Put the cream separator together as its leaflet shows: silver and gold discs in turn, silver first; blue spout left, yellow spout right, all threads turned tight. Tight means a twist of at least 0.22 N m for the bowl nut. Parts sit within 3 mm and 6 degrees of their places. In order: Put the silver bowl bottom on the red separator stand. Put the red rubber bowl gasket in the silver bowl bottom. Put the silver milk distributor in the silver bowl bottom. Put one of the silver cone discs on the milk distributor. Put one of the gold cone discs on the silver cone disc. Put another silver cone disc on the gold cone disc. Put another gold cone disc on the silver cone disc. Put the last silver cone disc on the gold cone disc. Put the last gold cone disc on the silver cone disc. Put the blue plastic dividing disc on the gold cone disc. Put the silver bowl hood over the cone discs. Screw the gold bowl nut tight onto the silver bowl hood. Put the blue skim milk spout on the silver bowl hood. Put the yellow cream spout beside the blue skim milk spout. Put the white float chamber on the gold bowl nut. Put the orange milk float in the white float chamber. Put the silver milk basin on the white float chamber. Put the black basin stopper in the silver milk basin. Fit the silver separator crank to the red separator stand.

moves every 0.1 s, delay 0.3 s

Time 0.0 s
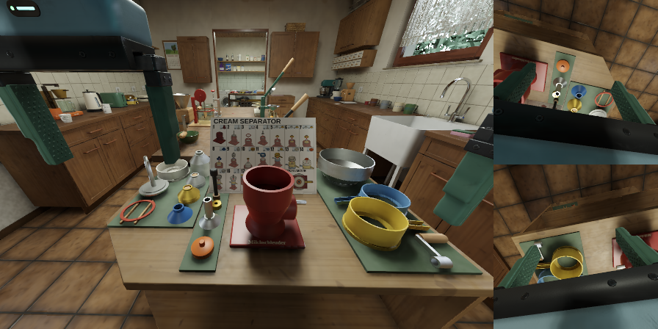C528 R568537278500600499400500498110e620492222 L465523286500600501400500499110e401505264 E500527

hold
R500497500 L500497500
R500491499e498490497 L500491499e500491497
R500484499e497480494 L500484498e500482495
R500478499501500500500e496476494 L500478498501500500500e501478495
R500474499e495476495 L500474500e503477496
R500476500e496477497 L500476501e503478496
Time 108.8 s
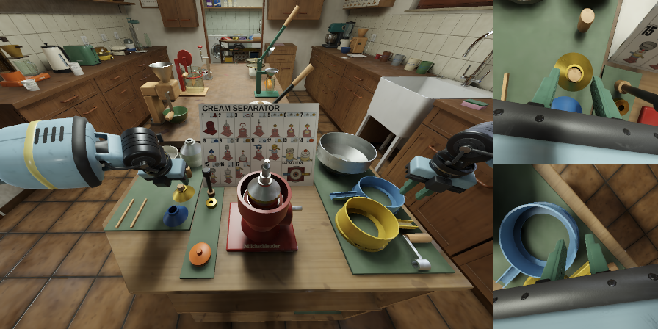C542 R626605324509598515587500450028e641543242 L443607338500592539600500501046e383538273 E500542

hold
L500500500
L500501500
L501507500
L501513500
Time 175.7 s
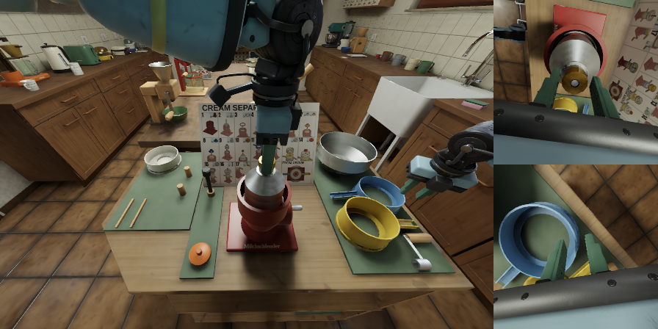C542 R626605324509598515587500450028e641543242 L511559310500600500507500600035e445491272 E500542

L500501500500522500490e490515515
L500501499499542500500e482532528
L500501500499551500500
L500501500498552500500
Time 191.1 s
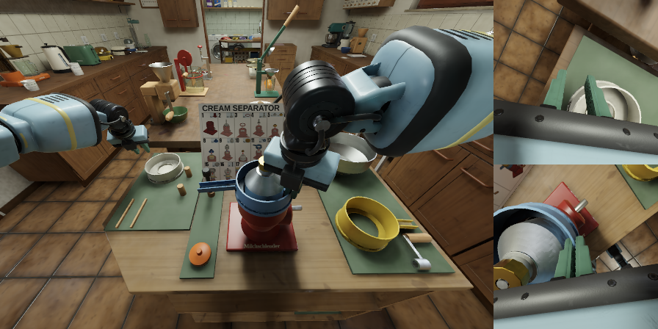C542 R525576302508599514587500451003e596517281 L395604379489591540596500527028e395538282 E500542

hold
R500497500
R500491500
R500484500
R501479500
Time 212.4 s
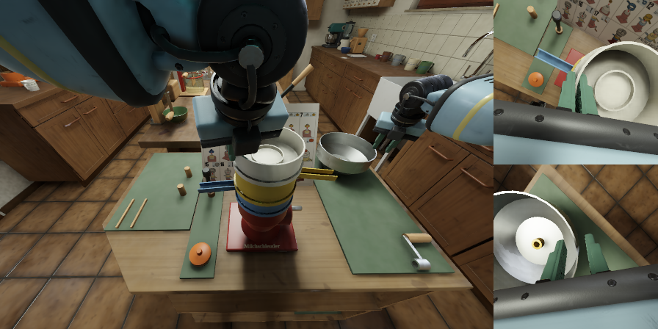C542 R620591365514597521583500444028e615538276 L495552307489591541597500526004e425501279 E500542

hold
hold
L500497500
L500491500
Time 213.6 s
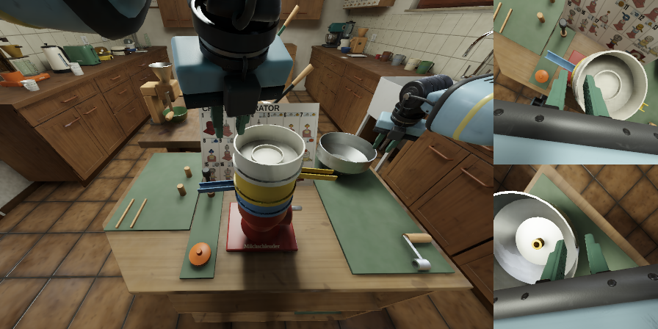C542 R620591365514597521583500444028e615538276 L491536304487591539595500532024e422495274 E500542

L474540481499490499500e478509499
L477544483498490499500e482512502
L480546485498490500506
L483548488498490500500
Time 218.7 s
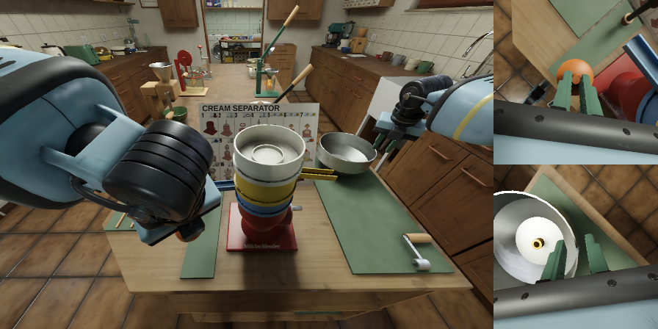C542 R620591365514597521583500444028e615538276 L471575287480594528582500557013e406507277 E500542

L510452506500510501500
L516454509500510501500
L524458513500511500500e519485497
L530462516500511500500e525492505
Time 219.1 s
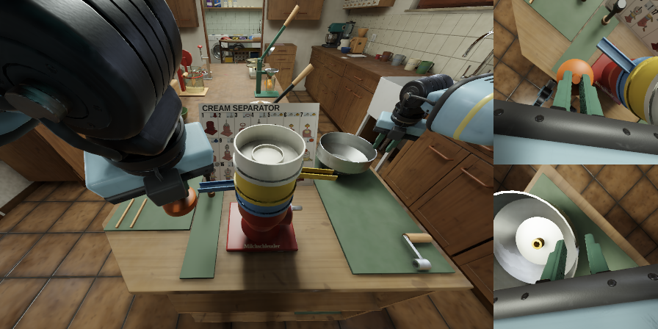C542 R620591365514597521583500444028e615538276 L473552289485594531590500543013e405500271 E500542

L535469519500511500500e532501514
L539476522500510500500
L542482524501510499500
L543489524501511499500
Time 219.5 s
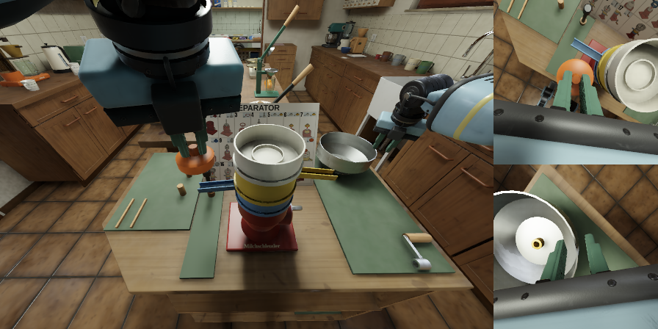C542 R620591365514597521583500444028e615538276 L485535295490594532596501527013e415496273 E500542

L541504523501511500500
L537518520501510500500
L525526514501509499500
L512527507500507499500
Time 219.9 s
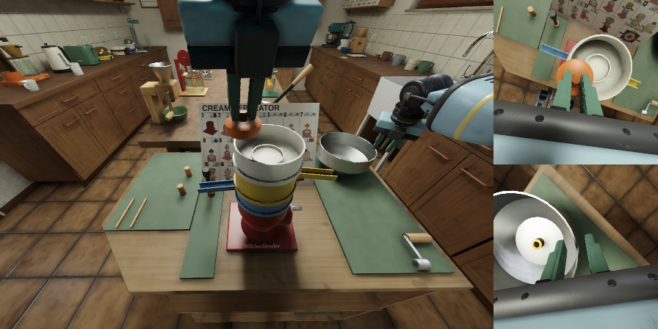C542 R620591365514597521583500444028e615538276 L503531305495594533599501511013e432497277 E500542

L504522503500504499500
L502514501
L501510500500501500500
L500508500
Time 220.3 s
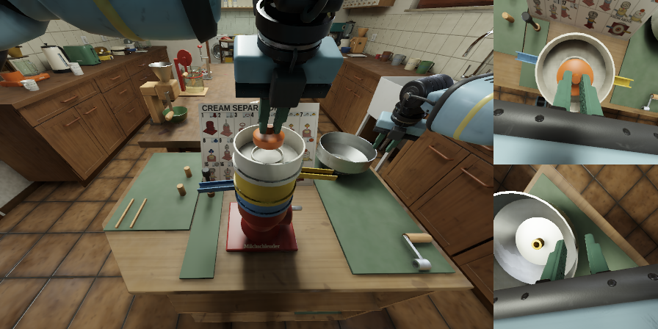C542 R620591365514597521583500444028e615538276 L511541309499594534600500501013e436503281 E500542

hold
L500501500
hold
hold
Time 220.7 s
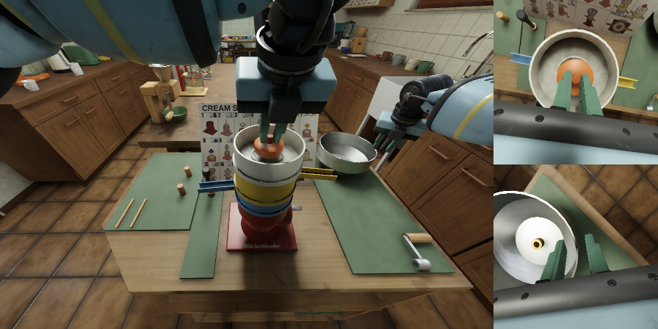C542 R620591365514597521583500444028e615538276 L511544309500594534600500500013e436504282 E500542

L500502500
L500503501500499500500
L500503501
L500503500
L500504500501500500500
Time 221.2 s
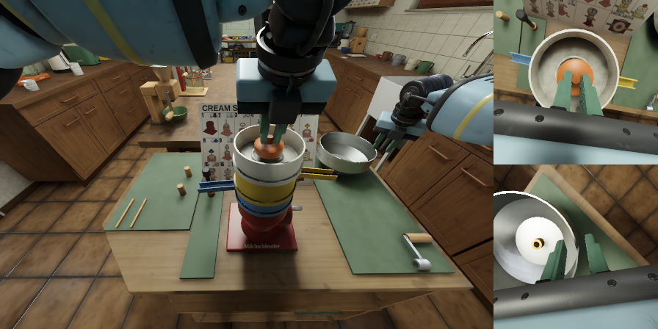C542 R620591365514597521583500444028e615538276 L511545309500594534600500500013e436504282 E500542

L499505500
L499506500
L500506501
hold
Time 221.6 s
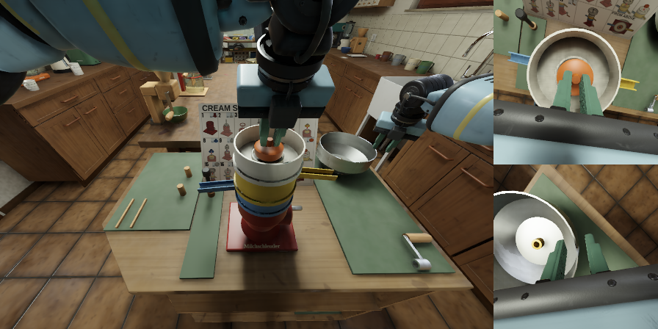C542 R620591365514597521583500444028e615538276 L511546310499594534600500501013e436505282 E500542

hold
hold
L500500499500500500517
hold
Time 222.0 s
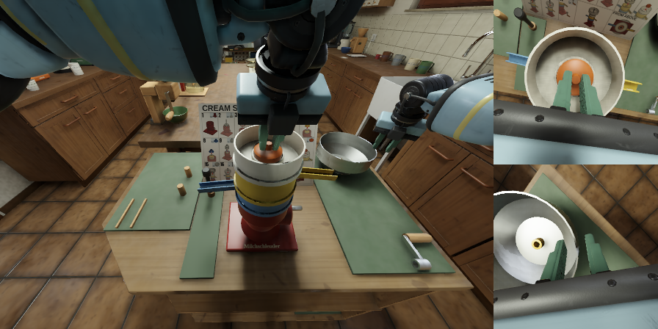C542 R620591365514597521583500444028e615538276 L511548310499594535600500501013e436506283 E500542

L500500500
hold
R499505500 L500497500
R497513500 L500492500
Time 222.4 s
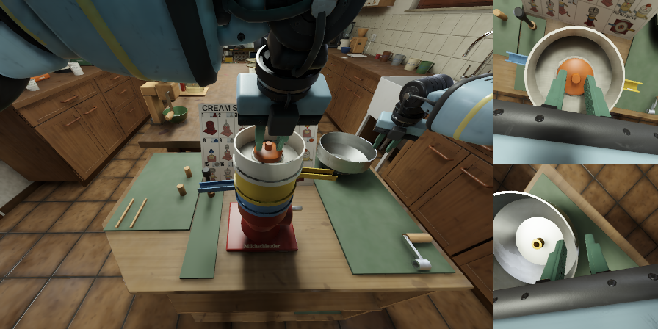C542 R620591365514597521583500444028e615538276 L511548310499594535600500501030e435506283 E500542

R498519500500501500500 L499484502500502500500
R499522500 L497477504502505500500
R499522500 L491474508504510500500
R499521500 L483474513505514499500
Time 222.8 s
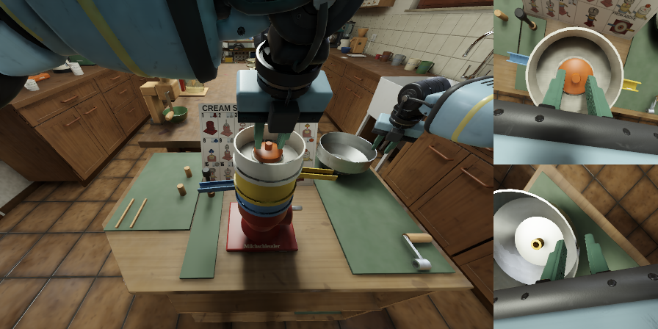C542 R619595365514597521583500444028e615540276 L511546310500594535600500501030e436504282 E500542

R500517501 L477481518506516499500
R499513500 L472492521507517498500
R500507500 L471502522507517498500
L471508521506517498500e458518498
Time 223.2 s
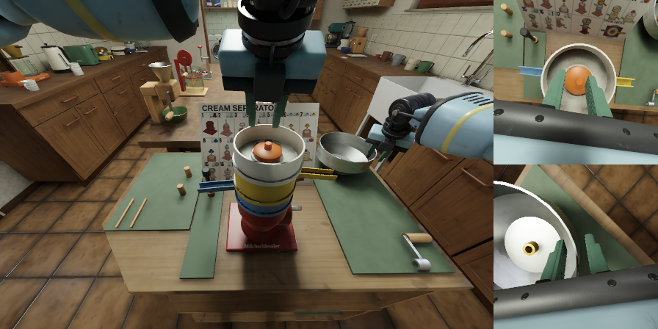C542 R619604365515597521582500443028e615544277 L505534314507591540599500484030e426503281 E500542

R500500500500500500472 L473512521506517497500
L473514521506517496500
L473515520505517496500
L474516519505517496500
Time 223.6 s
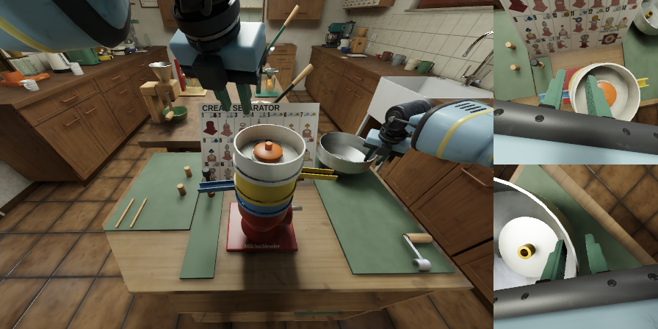C542 R619607365515597521582500443028e615545276 L493536324520587546591500459030e408512280 E500542

L475519518505517496514
L477522517505517495500
L480526514505517495500
L483529512505517495500
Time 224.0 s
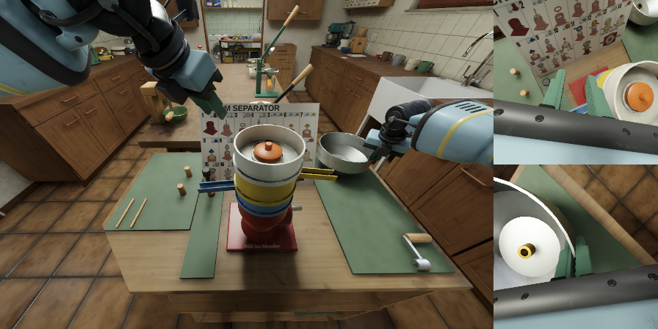C542 R619607365514597521582500443003e615545276 L481543332537581546578500437030e393525277 E500542

L487532509504517494500
L491534507503518494500
L494536504503518494500e490528493
L497537501503517493500
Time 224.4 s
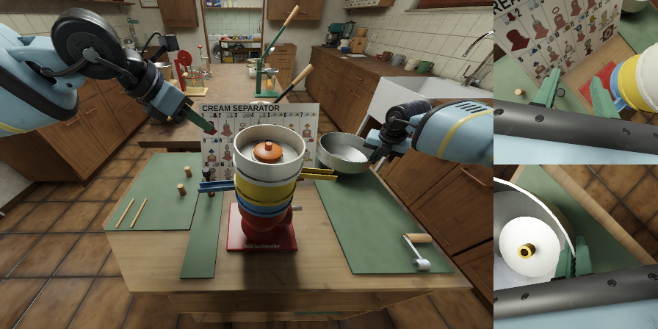C542 R619607365514597522582501443003e615545276 L473555338554574539559500419044e383539273 E500542

L499536499503516493500
L501534498502515494500
L501529498501513495500
L502521498501509497500
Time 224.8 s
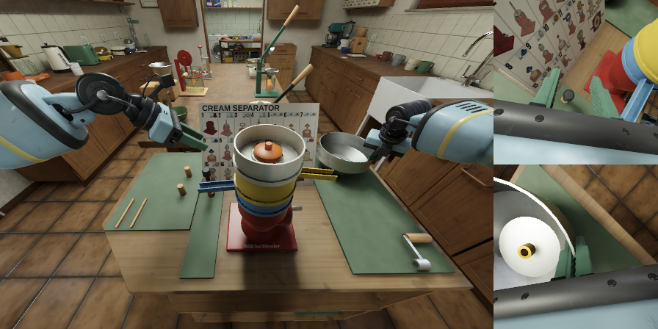C542 R619607365514597522582501443003e615545276 L470570340570567526536500407044e380552271 E500542

L501515499501505498500
L501511499
L500507500
hold
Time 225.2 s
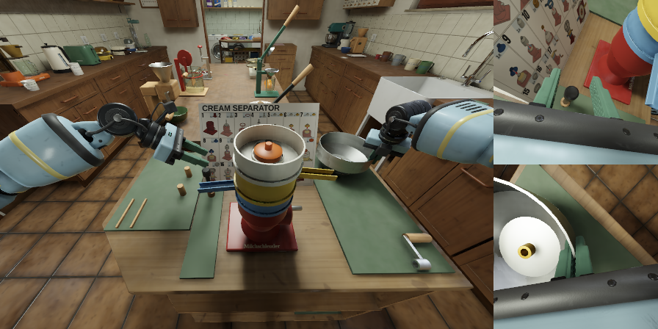C542 R619607365514597522582501443003e615545276 L471582339577562515520500402044e381560271 E500542

hold
L500500500
hold
R500497500
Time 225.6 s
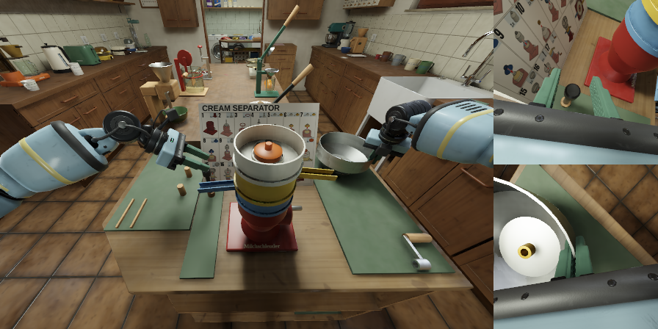C542 R619607365514597522582501443003e615545276 L471584339578561515519500402044e381561271 E500542

R500490500
R500479500500499500500
R499465501501498500500
R499455500501497500500
R500449500500497500500
R500447500500497500500
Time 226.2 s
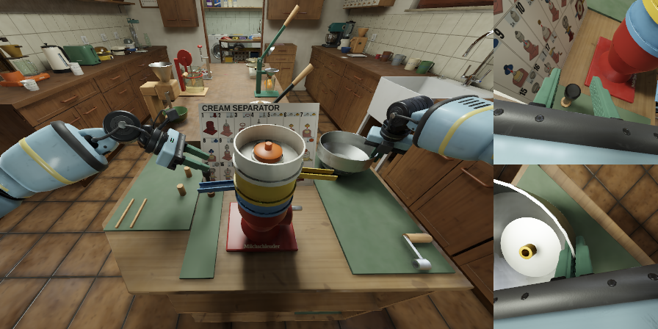C542 R619601364515597521583499444003e615541276 L471584339578561515519500402044e381561270 E500542

R499446500500496500500
R498447498500496500500
R496447497500496500500
R490449494500496500500
